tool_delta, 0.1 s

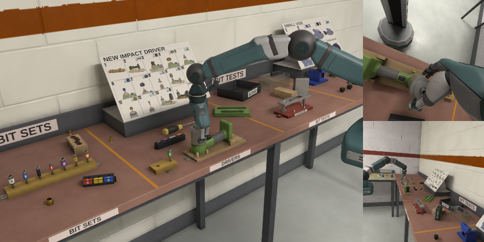R 45 573 1239, -17 80 58, 21 60 -77, 79, tips 15 0 125, 21 94 126, 4 93 126. Base. Camera 690, -2 40 92, 100 4 0

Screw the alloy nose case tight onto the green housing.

R503499501499469458500t499500500i500501500m500500500 B500500500
